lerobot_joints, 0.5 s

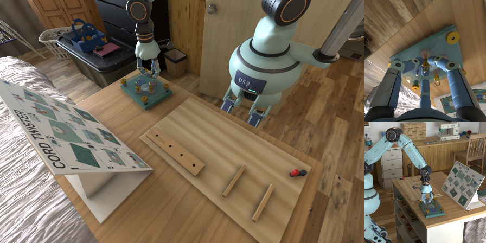R joints 41 33 103 9 38 -74, 361 -329 881, 1 0 -100, 90 44 0, 10, tips 0 -12 146, 12 7 147, -11 7 146. Torso joints 270. Base. Camera 741 173 1306, -47 -42 -78, -64 76 -2
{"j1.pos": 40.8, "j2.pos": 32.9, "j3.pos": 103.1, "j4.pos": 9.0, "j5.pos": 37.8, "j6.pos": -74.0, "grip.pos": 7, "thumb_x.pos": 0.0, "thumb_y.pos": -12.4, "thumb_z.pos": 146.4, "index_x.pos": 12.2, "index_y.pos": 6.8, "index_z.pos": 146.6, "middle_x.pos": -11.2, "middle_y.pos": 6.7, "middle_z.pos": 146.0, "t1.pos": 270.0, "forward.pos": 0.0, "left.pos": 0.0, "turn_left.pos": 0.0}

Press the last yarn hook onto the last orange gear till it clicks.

{"j1.pos": 40.6, "j2.pos": 34.0, "j3.pos": 102.9, "j4.pos": 9.1, "j5.pos": 36.8, "j6.pos": -74.0, "grip.pos": 0, "thumb_x.pos": 1.0, "thumb_y.pos": -0.8, "thumb_z.pos": 141.4, "index_x.pos": -3.9, "index_y.pos": -3.0, "index_z.pos": 136.7, "middle_x.pos": 2.1, "middle_y.pos": -0.3, "middle_z.pos": 138.2, "t1.pos": 270.0, "forward.pos": 0.0, "left.pos": 0.0, "turn_left.pos": 0.0}
